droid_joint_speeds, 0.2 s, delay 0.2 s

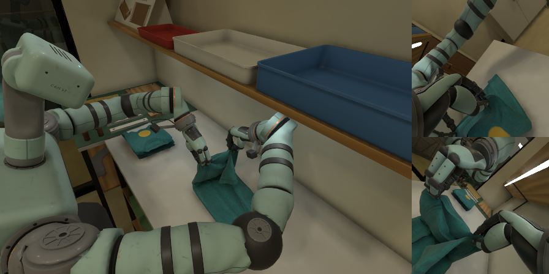R joints 97 54 -57 73 -75 81 98, 626 -74 145, 1 28 -96, -6 96 28, 0, tips 13 34 103, 17 47 105, 3 47 105. L joints 96 38 -48 106 105 -84 23, 504 -71 145, 14 -7 -99, -9 99 -8, 0, tips 13 -35 103, 17 -48 104, 4 -48 104. Torso joints 95. Base. Camera 213 -515 609, 47 67 -57, 82 -58 -1

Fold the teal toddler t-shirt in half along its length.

[-0.15, 0.16, 0.03, -0.01, 0.07, 0.12, -0.29, 1.00, 0.000, 0.000, 0.000, 0.000, 0.000, 0.000, 0.000, 0.000, 0.000, 0.23, -0.36, -0.22, -0.42, 0.06, -0.12, -0.03, 1.00, 0.000, 0.000, 0.000, 0.000, 0.000, 0.000, 0.000, 0.000, 0.000, 0.000, 0.000, 0.000, 0.00]
